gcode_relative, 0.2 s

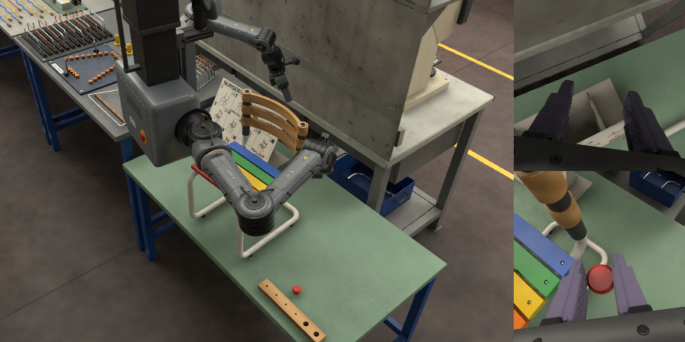R 395 -350 395, 35 60 -72, 85 -52 -2, 30. L 640 155 324, 33 -16 -93, -41 -91 1, 55. Base. Camera -540 -1407 1593, 42 63 -66, 85 -53 3

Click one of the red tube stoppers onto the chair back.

T1 G91 G1 X3.5 Y6.0 Z51.1 A-0.2 B-0.6 C-1.8 S0.0
